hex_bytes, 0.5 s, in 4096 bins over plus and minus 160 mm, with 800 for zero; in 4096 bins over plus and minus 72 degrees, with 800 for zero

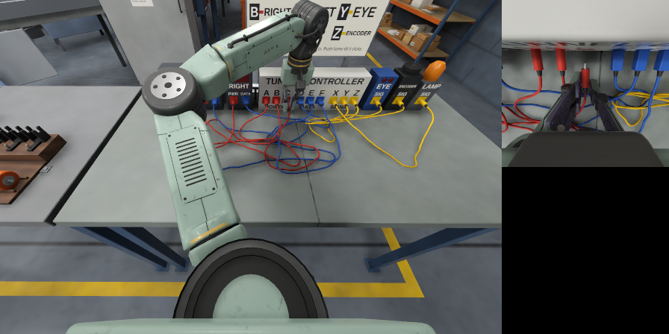R 135 367 569, 0 99 14, 100 0 0, 13. Base. Head 0 52. Camera 428, 0 78 62, 100 0 0

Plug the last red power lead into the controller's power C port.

8337F9810800800800FFF800800800800800
